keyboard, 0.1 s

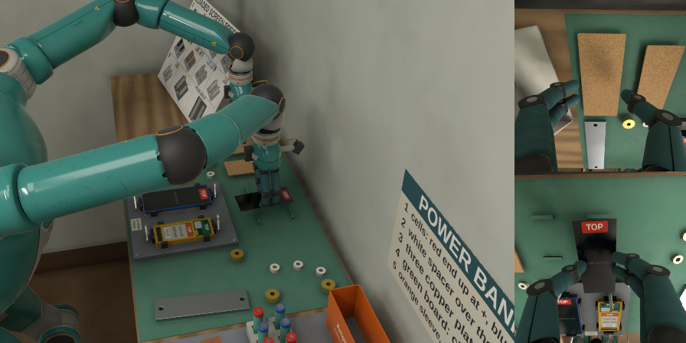R 27 796 1036, 0 100 1, 28 1 -96, 36, tips 0 -29 146, 12 24 147, -12 24 147. L -33 812 1335, 0 100 0, 20 0 -98, 59, tips 0 39 145, 12 -37 147, -12 -37 147. Base. Camera 1690, 1 58 82, 100 -1 0

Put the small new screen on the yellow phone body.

R> a23 r5 s9 x15
